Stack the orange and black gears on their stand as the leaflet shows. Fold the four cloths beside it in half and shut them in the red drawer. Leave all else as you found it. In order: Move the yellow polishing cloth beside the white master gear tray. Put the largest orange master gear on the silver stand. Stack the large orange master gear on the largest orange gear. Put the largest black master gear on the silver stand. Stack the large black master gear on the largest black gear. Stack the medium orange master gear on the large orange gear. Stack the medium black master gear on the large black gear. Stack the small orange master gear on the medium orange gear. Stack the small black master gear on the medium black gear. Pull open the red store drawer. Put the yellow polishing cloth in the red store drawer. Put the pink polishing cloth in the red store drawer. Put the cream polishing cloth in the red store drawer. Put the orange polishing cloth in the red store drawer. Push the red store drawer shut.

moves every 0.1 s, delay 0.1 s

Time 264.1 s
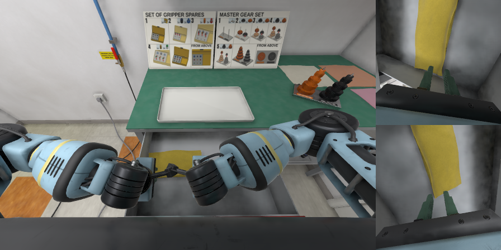C552 R509621289500593538500462593026e582564296 L469620288500593538501538407026e393564283 E500552

hold
R502496502498500500500 L502496502498500500500
R504490503497500500503 L504490504497500500503
R507483506496501500500 L507482507496500500500
R510476509494500499500 L510476509494500500500
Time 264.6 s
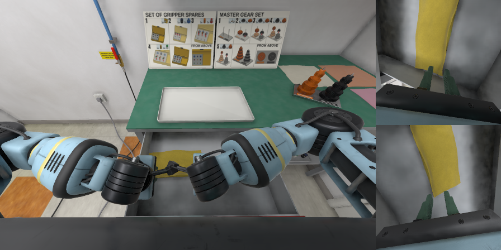C552 R510619290500593536500464593029e583562296 L470618289500593536501536407029e394563284 E500552

R513469511492500499500e519475500 L513470512493500501500
R515465513491500500503e522473498 L515465514492500501503
R515464516492499500500 L516465516491500500500e514475512
R515467519492498500500 L516467518492499500500
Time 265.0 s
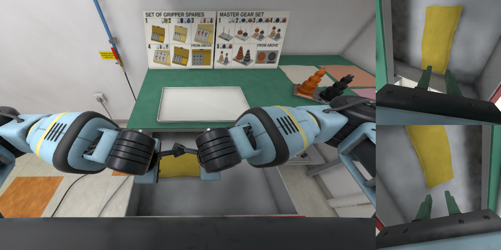C552 R515606294500597525500475597032e591553295 L475605294499597526500526403032e399555289 E500552

R514471523493497499500 L516471522494497500500
R514476528495496499500 L516476524495495499500
R513479533496495499500 L517479527496494499500
R513481536497494499503 L518482529497493499503
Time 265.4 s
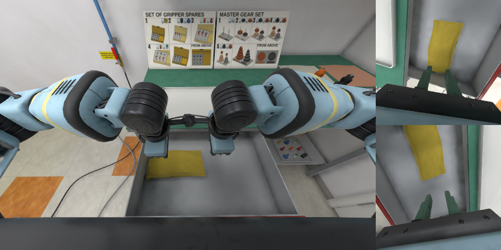C552 R521594304500599516495484599032e598545293 L482592302499599516505516401032e405547293 E500552

R513482538497493500500 L518483530498493500500
R514483538497492500500 L517483530498492500500
R514482538497492499500 L518483531498492499500
R513482538498493499500 L518483531498493499500
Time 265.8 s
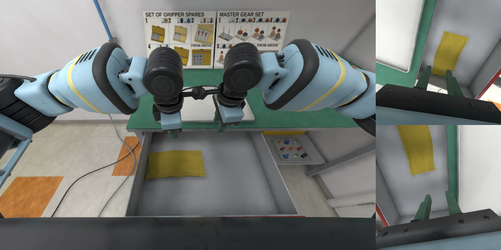C552 R527586320499599510485490598035e600541292 L490584315499599511515511402035e415543297 E500552

R513483537498493499500e493488503 L517483530497493500500
R513482538498493499503e490486504 L517482530498493500503
R513482538497492499500 L518482530498492499500
R513483538497492499500 L518483530498492499500
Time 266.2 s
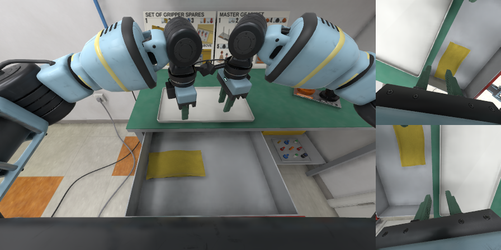C552 R532578337499600506474494596039e597536293 L497577328498600506526506404036e426539299 E500552

R513483537498493500500 L518483530498493499500
R513483537498493500500 L518483530498493499500
R512484533498494499500 L516484527499493500500
R509487528499495499500 L513487523499495500500
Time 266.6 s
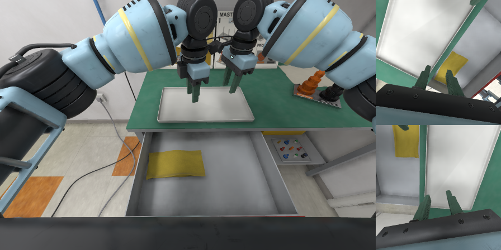C552 R538571353499600501464498593038e589532296 L505569340500600501536501407038e441533299 E500552

R506490521500496499500 L510491517500496500500
R504494514500497499500 L506494511500497500500
R503497507 L503497506
R501499502500500500500
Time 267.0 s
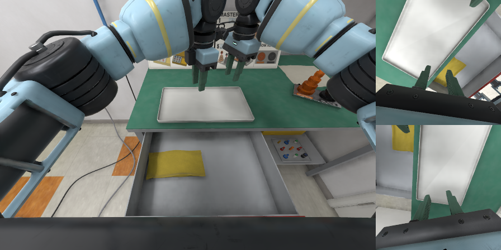C552 R541566362500600499458501591038e580529298 L509565347499600499542499409038e454529297 E500552

hold
hold
hold
hold
hold
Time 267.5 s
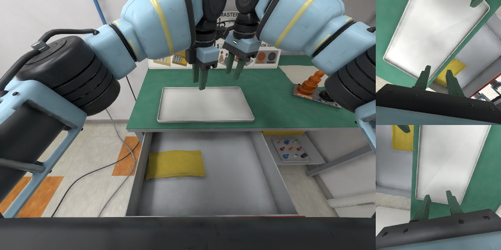C552 R542566363500600499458501591038e579529298 L510565348499600499543500410038e455529297 E500552

B500498500
B500495499
B501491499
B501488499
B501485498
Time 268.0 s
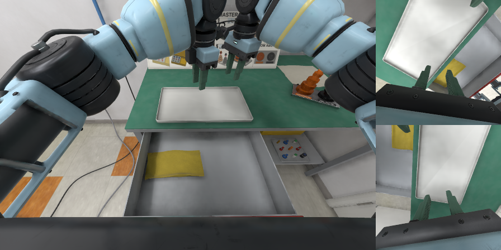C552 R542566363500600499458501591038e580529298 L510565348500600500543500410038e455529297 E500552

B501482498
B501480497
B501478497
B501475497
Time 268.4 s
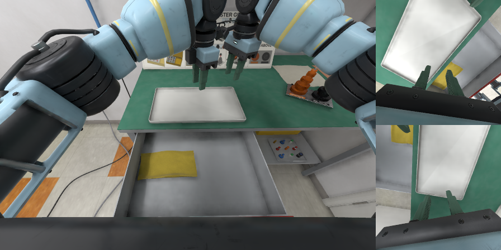C552 R542566363500600499458501591038e579529298 L510565348500600499543500410038e455529297 E500552

B501473497
B502470496
B502468496
B502467496
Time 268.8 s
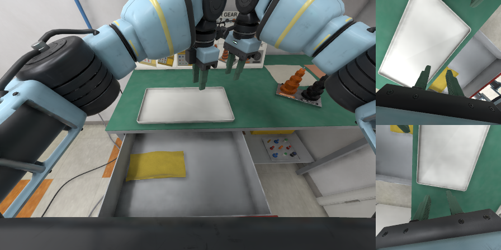C552 R542566363500600499458501591038e579529298 L510565348500600499543500410038e455529297 E500552

B502466496
B502464496
B502462496
B502461495
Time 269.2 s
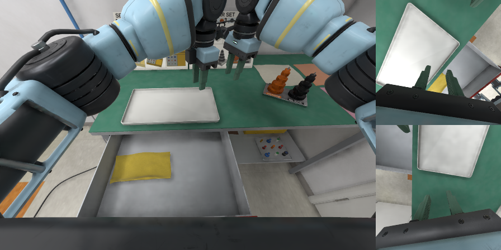C552 R542566363500600499458501591038e580529298 L510565348500600499543500410038e455529297 E500552

B502461495
B502461495
B502460495
B502460495
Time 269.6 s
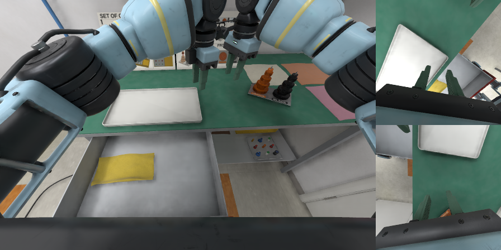C552 R542566363500600499458501591038e579529298 L510565348499600499543500410038e455529297 E500552

B502460495
B502460495
B502461495
B502462496
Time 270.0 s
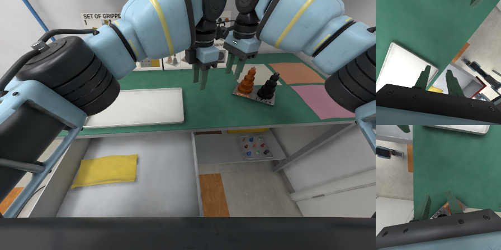C552 R542566363500600499458501591038e579529298 L510565348499600499543500410038e455529297 E500552

B502462496
B502464496
B502465495
B502467496
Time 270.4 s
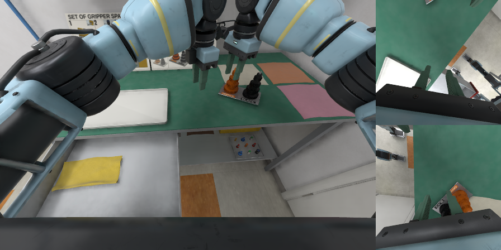C552 R542566363500600499458501591038e579529298 L510565348499600499543500410038e454529297 E500552

B502469496
B502471497
B502473497
B501476497
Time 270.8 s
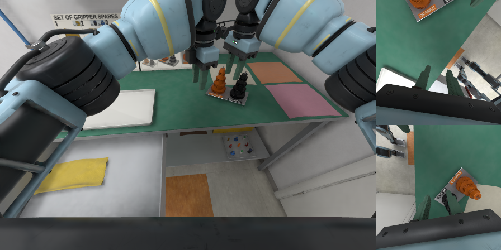C552 R541566363500600499458501591038e579529298 L510565348499600499543500410038e454529297 E500552

B501478497
B501480497
B501483498
B501486498
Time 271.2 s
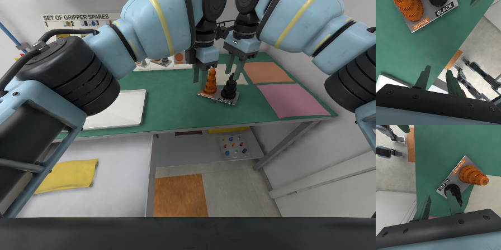C552 R542566363500600499458501591038e579529298 L510565348499600499543500410038e455529297 E500552

B501489499
B500492499
B500495500
B500498499
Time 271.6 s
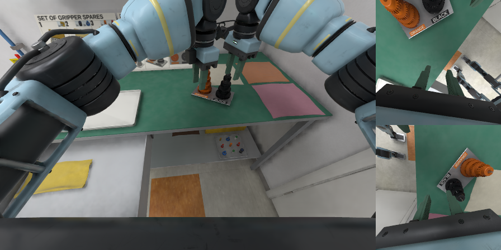C552 R541566363500600499458501591038e579529298 L510565348499600499543500410038e454529297 E500552

B504496495
B511491487
B520484478
B527477469
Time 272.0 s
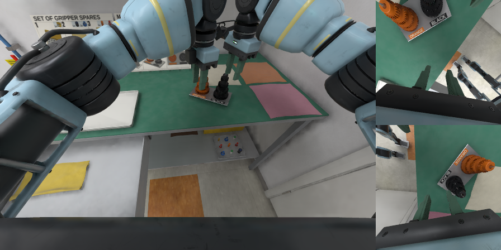C551 R542566363500600500458500591038e580529299 L510565348500600500543500410038e455529298 E500552

B533471461
B538467455
B541464452
B541463451
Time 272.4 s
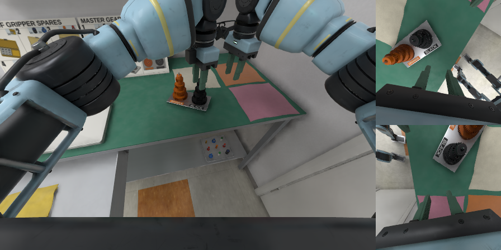C552 R542566363500600500458500591038e580529298 L510565348500600500543500410038e455529297 E500552

B540464452
B538467454
B533471459
B528476466
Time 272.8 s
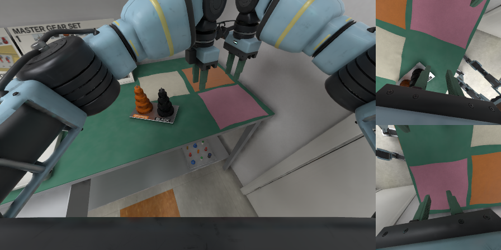C552 R541566363500600499458501591038e579529298 L510565348499600499543500410038e454529297 E500552

B521482476
B513489485
hold
hold
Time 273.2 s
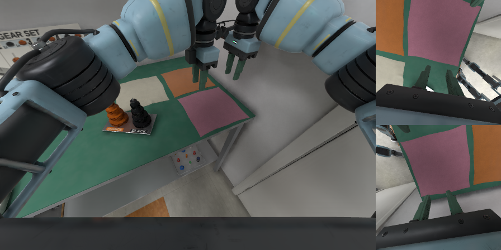C552 R541566363500600499458501591038e579529298 L509565348499600499543500410038e454529296 E500552

hold
hold
hold
hold
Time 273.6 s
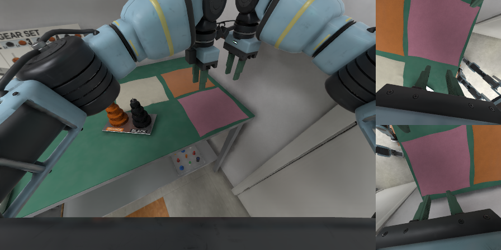C552 R542566363500600499458501591038e579529298 L510565348499600500543500410038e455529297 E500552

hold
hold
E491496
E472486
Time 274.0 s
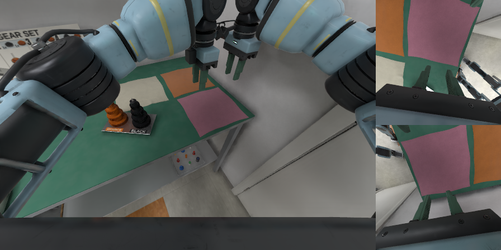C552 R542566363500600499458501591038e579529298 L510565348499600499543500410038e455529297 E500552

E455477
E453476
hold
hold
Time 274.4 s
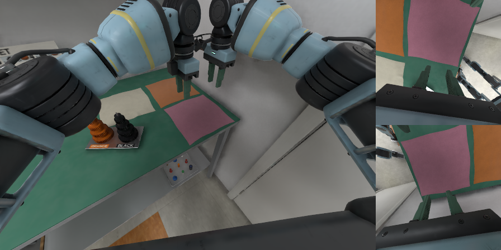C547 R522567367500600499445501584038e569530308 L493566347500600499555500417038e446530289 E492547

hold
hold
hold
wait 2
R499503501 L499503501
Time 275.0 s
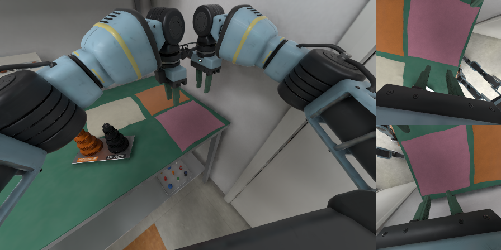C546 R515568367500600499441501581038e564531311 L486567346500600499560500420038e443531286 E489546

R498508502 L499508502
R496514503 L497514503
R495519505 L496519504
R494524506500499500500 L495523505
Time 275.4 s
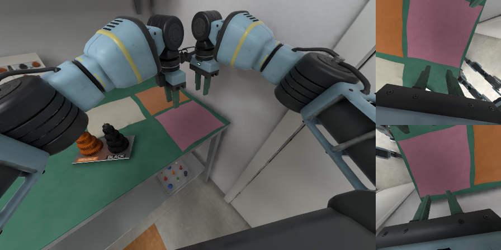C546 R514572368500600499441501580038e563532312 L486571347500600499560500420038e442533286 E489546

R494527507 L495527505
R495529506 L496529504
R496529504 L497530504
R498530503 L498529502501499499500
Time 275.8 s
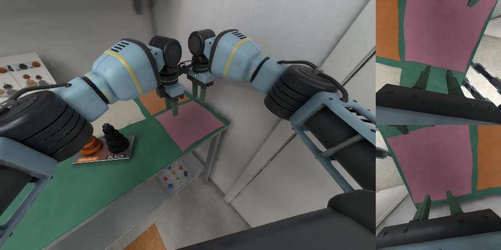C546 R511584371500600499440501580038e560538312 L484583349499600499560500420038e441539286 E489546

R499530502 L499529501
R499530501 L499530500500500500500
R499529500e503512500 L500530500e501512499
R500527500 L501527500
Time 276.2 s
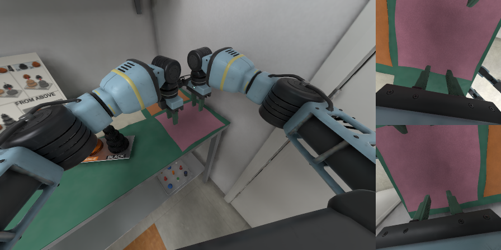C546 R511597371500600499440501580038e559545312 L483595350500600500560500420038e439546286 E489546

R500522500 L500522499
R500516500 L500516499
R500511500 L500511500
hold
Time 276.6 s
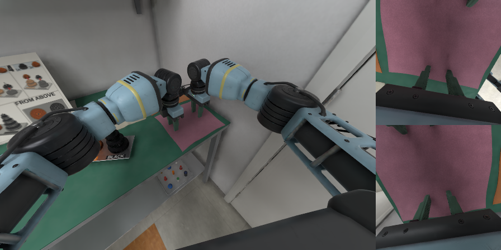C546 R511605371500600499440501580038e559549312 L483604349500600500560500420038e439551286 E489546

hold
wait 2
R500500500 L500500500
R500502500 L500502500
R500503500 L500503500
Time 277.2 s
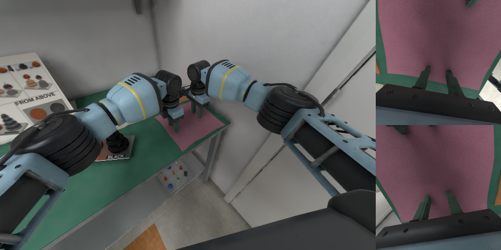C546 R511606371500600500440501580038e559550312 L484605350500600500560500420038e439551286 E489546

R500504500 L500503500
R500504500 L500503500
R500504500 L500504500
R500503500 L500504500
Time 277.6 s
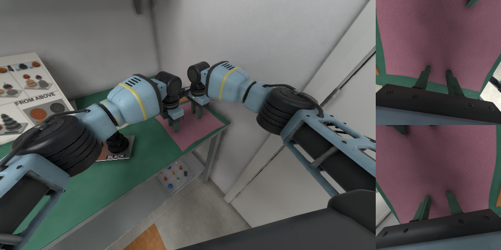C546 R511607371500600500440501580038e559550312 L483606350500600500560500420038e439552286 E489546

R500504500
hold
hold
R500504500500500500492 L500504500500500500492
hold
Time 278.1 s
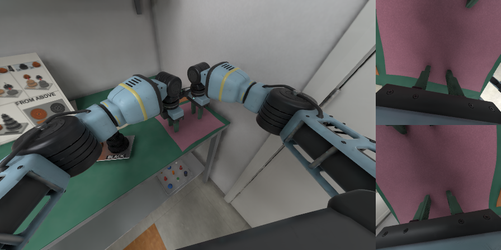C546 R511608372500600500440500580038e559551312 L483606350500600500560500420038e439552286 E489546

hold
hold
R500504500499500500490 L499504500499500500490
L499504500499500500490
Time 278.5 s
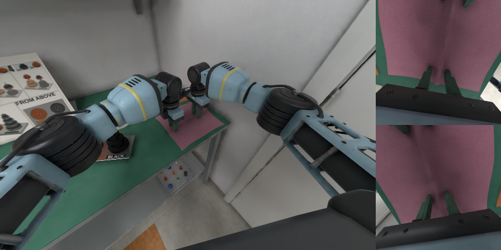C546 R511608372500600500440500580030e559551312 L484606350500600500560500420030e439552286 E489546

L500504500
hold
R501505500500500500490 L500504500500500500490
L500504500500500500490
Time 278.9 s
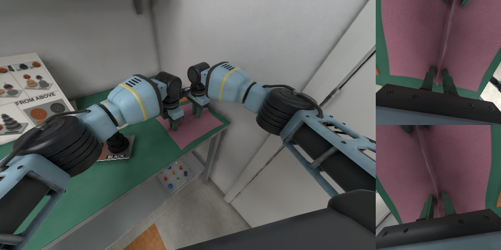C546 R510608372500600500440500580014e559551312 L483606350500600500560500420020e439552286 E489546

R501504500
hold
R501504500500500499495 L500504500499500500495
R501504500500500499495 L500504500499500500495
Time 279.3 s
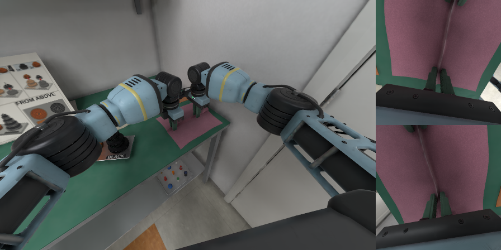C546 R511608372500600500440500580005e560551312 L483606350500600500560500420004e439552286 E489546

R501505500499500500495 L500504500500500500495
hold
R501504500
hold
L500505500
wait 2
R500502500 L500502500
R501499500 L500499500
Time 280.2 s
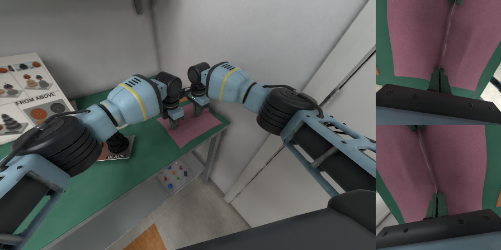C546 R511608372500600500440500580002e560551312 L483606350500600501560501420002e439552286 E489546

R501493500 L500493500
R500486500 L500487500
R500481500 L500482500
R500480500 L500479500499500500500
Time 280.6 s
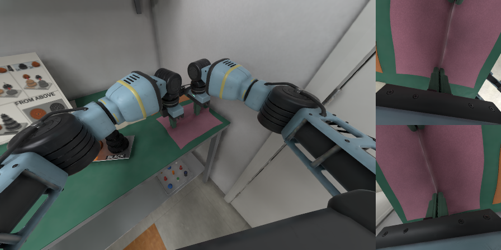C546 R511604371500600500440500580002e560549312 L483602350500600500560500420002e439551286 E489546

R500479500 L499478500
R500479499500500499500 L499479500
R499478499 L499479500
R498479499 L499479499
